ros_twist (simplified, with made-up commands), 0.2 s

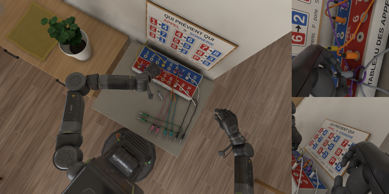R 613 -172 196, 33 72 -60, 25 55 80, 10, tips 17 29 106, 18 65 108, 6 43 74, -10 41 66, -21 39 60. L 603 246 86, 19 46 -87, -92 40 0, 4, tips 19 -33 107, 19 -56 110, 6 -48 68, -10 -41 57, -21 -41 52. Base. Camera 339 72 1050, 12 10 -99, 64 -77 0

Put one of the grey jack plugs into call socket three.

right_twist: {linear: {x: 0.000, y: 0.002, z: 0.001}, angular: {x: 0.00, y: 0.00, z: 0.00}}
right_gripper: {position: 0.011}
right_thumb: {thumb_x: 0.000, thumb_y: 0.000, thumb_z: 0.000}
right_index: {index_x: 0.000, index_y: 0.000, index_z: 0.000}
right_middle: {middle_x: 0.000, middle_y: 0.000, middle_z: 0.000}
right_ring: {ring_x: 0.000, ring_y: 0.000, ring_z: 0.000}
right_little: {little_x: 0.000, little_y: 0.000, little_z: 0.000}
left_twist: {linear: {x: 0.000, y: 0.002, z: 0.052}, angular: {x: 0.00, y: 0.00, z: 0.00}}
left_gripper: {position: 0.000}
left_thumb: {thumb_x: 0.000, thumb_y: 0.000, thumb_z: 0.000}
left_index: {index_x: 0.000, index_y: 0.000, index_z: 0.000}
left_middle: {middle_x: 0.000, middle_y: 0.000, middle_z: 0.000}
left_ring: {ring_x: 0.000, ring_y: 0.000, ring_z: 0.000}
left_little: {little_x: 0.000, little_y: 0.000, little_z: 0.000}
cmd_vel: {linear: {x: 0.000, y: 0.000}, angular: {z: 0.00}}
